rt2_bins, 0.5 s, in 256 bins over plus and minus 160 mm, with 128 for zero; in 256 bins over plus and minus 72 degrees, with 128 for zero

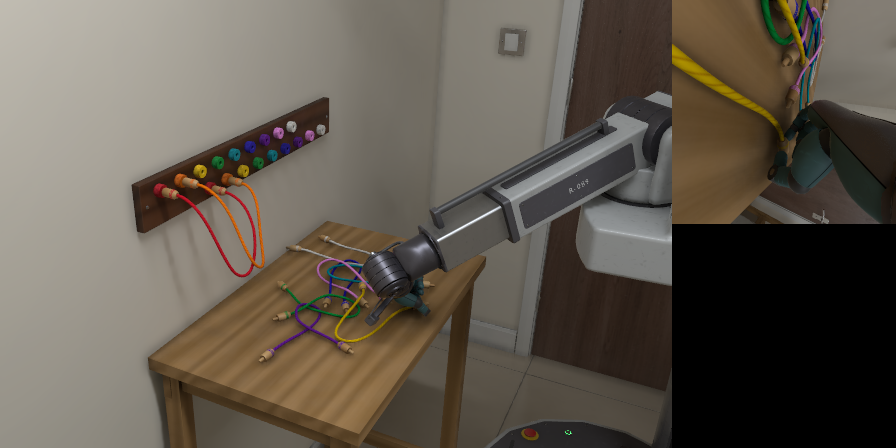R 424 219 6, -56 -48 -68, 69 -72 -7, 5, tips 18 30 104, 18 65 105, 6 36 86, -8 32 78, -18 32 70. Base. Camera 84 1475 784, 36 -84 -42, -92 -40 1

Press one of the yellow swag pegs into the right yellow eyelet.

0 128 128 126 128 128 128 255 128 128 127 128 126 127 128 128 128 128 128 128 128 128 128 128 128 128
